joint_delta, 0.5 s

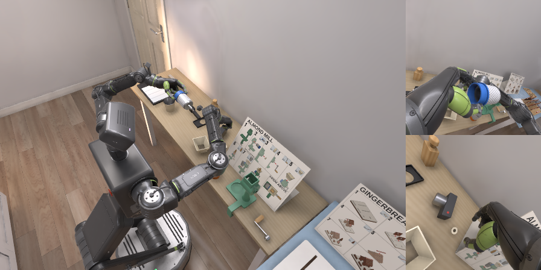R joints 85 1 -79 66 48 -84 52, 603 46 148, -2 -17 -99, 99 14 -4, 29, tips 15 16 124, 15 77 126, 6 43 74, -10 40 66, -22 39 60. L joints 77 80 -45 122 113 -46 72, 410 176 416, 0 -93 -36, -100 -1 2, 45, tips 15 -15 124, 24 -76 125, 6 -74 125, -10 -43 56, -22 -42 51. Torso joints 357. Base. Camera -35 -654 1166, 38 54 -75, 81 -58 0

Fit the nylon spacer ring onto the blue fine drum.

R474383388336423530510500t499500500i500500500m501500500r499500500l500499500 L528496518481520461506485t503466491i498518496m500515496r500501500l501500500 T501 B500500500
